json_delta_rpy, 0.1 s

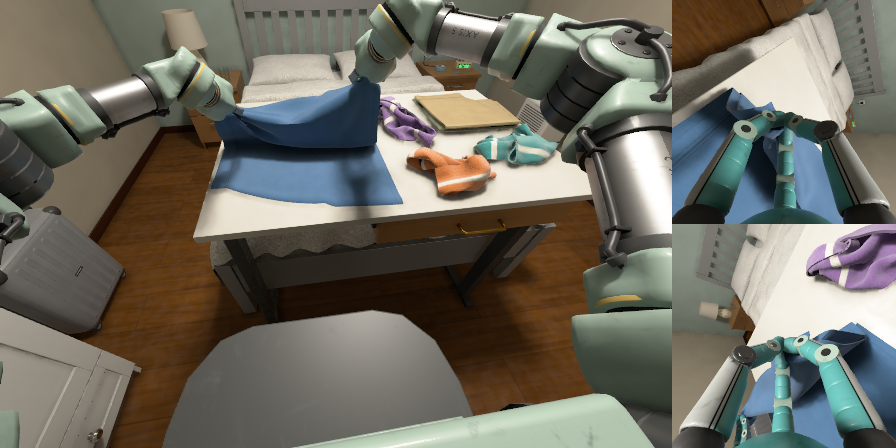R 777 -177 1048, 84 0 -54, -54 0 -84, 0, tips 0 -5 148, 5 3 145, -11 4 148. L 807 178 974, 84 0 -54, 54 -1 84, 0, tips 0 6 147, 6 -1 147, -11 -4 147. Base. Head -8 48. Camera 105 -11 1258, 66 -9 -75, -14 -99 0

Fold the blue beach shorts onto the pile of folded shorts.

{"right": {"position": {"x": -8.8, "y": 0.0, "z": -8.4}, "rotation": {"roll": 0.0, "pitch": 0.3, "yaw": 0.0}, "grip": 0.28}, "left": {"position": {"x": -5.3, "y": -0.1, "z": -4.8}, "rotation": {"roll": -0.2, "pitch": 0.5, "yaw": 0.0}, "grip": 0.29}}
